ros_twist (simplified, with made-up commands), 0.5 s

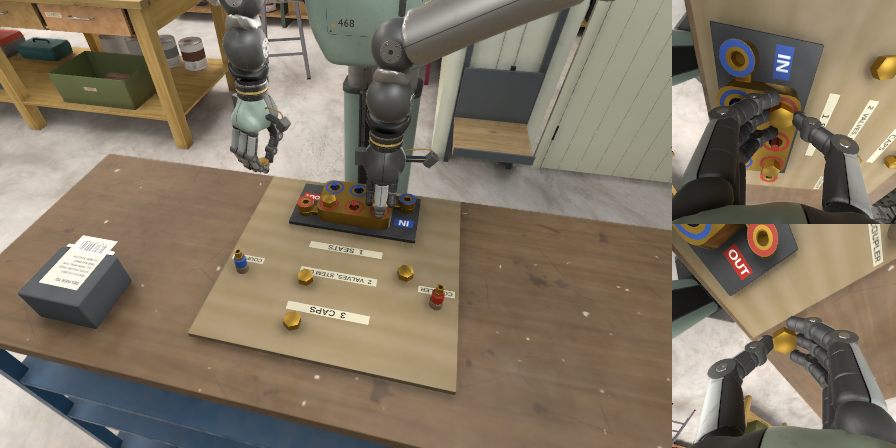R 386 -185 121, 4 -2 -100, 90 -43 5, 22, tips 0 -20 145, 23 12 145, 0 20 147, -23 13 145. L 422 77 75, 1 -1 -100, 100 10 1, 23, tips 0 18 144, 23 -13 145, 0 -23 147, -23 -13 145. Base. Camera 1013 141 618, -68 -18 -71, -24 97 -2

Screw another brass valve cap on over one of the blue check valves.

right_twist: {linear: {x: 0.000, y: -0.001, z: 0.000}, angular: {x: 0.00, y: 0.00, z: 0.00}}
right_gripper: {position: 0.007}
right_thumb: {thumb_x: 0.000, thumb_y: 0.000, thumb_z: 0.000}
right_index: {index_x: 0.000, index_y: 0.000, index_z: 0.000}
right_middle: {middle_x: 0.000, middle_y: 0.000, middle_z: 0.000}
right_ring: {ring_x: 0.000, ring_y: 0.000, ring_z: 0.000}
left_twist: {linear: {x: 0.000, y: -0.003, z: -0.002}, angular: {x: 0.02, y: -0.01, z: -2.07}}
left_gripper: {position: 0.008}
left_thumb: {thumb_x: 0.000, thumb_y: 0.000, thumb_z: 0.000}
left_index: {index_x: 0.000, index_y: 0.000, index_z: 0.000}
left_middle: {middle_x: 0.000, middle_y: 0.002, middle_z: -0.001}
left_ring: {ring_x: 0.000, ring_y: 0.003, ring_z: 0.000}
cmd_vel: {linear: {x: 0.000, y: 0.000}, angular: {z: 0.000}}
